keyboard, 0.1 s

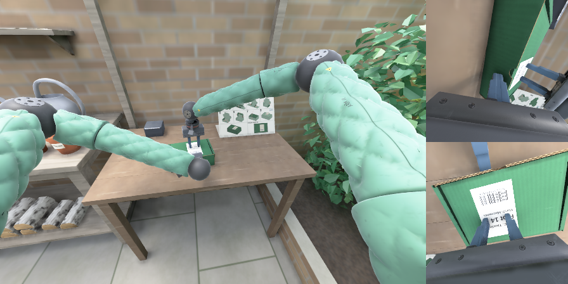R -104 494 677, 0 100 2, -97 0 -26, 35. L -78 529 573, -13 58 80, -16 -81 57, 0. Base. Head -9 34. Camera 1386, 0 57 82, 100 0 0

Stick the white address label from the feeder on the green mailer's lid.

R> d2 s9 x1
